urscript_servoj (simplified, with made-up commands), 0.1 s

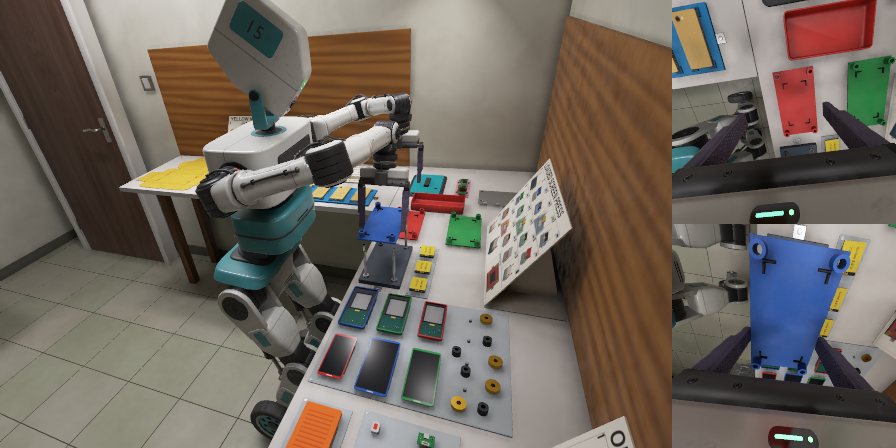R joints 108 2 -97 89 -73 99 -5, 393 -6 969, 0 -26 -97, 100 0 0, 109. L joints 97 69 -81 119 100 -103 -39, 376 312 979, 0 0 -100, 100 0 0, 128. Torso joints 326. Base. Camera 632 -896 1516, -34 80 -50, 93 35 -9
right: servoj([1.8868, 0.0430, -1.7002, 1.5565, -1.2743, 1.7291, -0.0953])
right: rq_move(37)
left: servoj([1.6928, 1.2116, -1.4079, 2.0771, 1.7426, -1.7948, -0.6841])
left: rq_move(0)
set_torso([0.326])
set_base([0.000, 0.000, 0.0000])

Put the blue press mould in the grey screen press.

right: servoj([1.8651, 0.0338, -1.7144, 1.5594, -1.2948, 1.7056, -0.0852])
right: rq_move(65)
left: servoj([1.6910, 1.2113, -1.4062, 2.0754, 1.7462, -1.7910, -0.6853])
